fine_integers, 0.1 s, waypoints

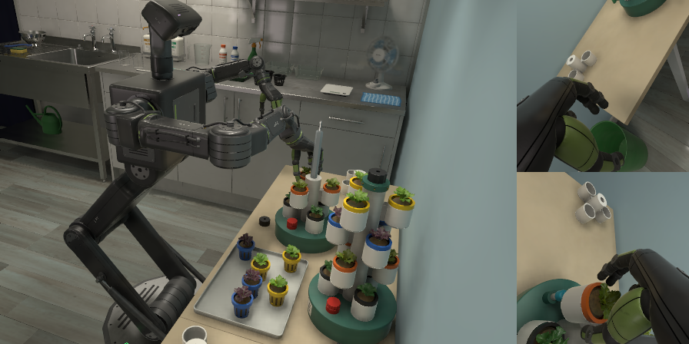R 473 87 189, 23 -13 -96, 50 86 0, 63, tips 15 8 125, 24 85 126, 7 85 125, -10 41 62, -21 39 57. L 204 538 212, 0 0 -100, -86 50 0, 62, tips 15 -9 125, 24 -85 125, 6 -85 125, -10 -40 66, -21 -39 59. Base. Camera 649 -1027 734, -26 86 -44, 95 32 6
47271,8725,18949,7501,27798,-1016,6262,1523,782,12460,2373,8540,12562,659,8547,12546,-996,4095,6158,-2141,3910,5711,20443,53806,21231,-15621,27226,-27,6161,1503,-851,12451,2365,-8496,12543,588,-8529,12516,-985,-4009,6618,-2102,-3943,5942,0,0,0

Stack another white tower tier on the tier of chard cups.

47271,8725,20949,7502,27798,-1014,6294,1516,858,12464,2368,8595,12556,653,8602,12547,-996,4097,6403,-2141,3912,5876,20454,53826,21225,-15612,27211,-28,6180,1514,-796,12451,2363,-8582,12542,683,-8556,12510,-991,-4005,6595,-2171,-3949,5962,-17,-17,-1
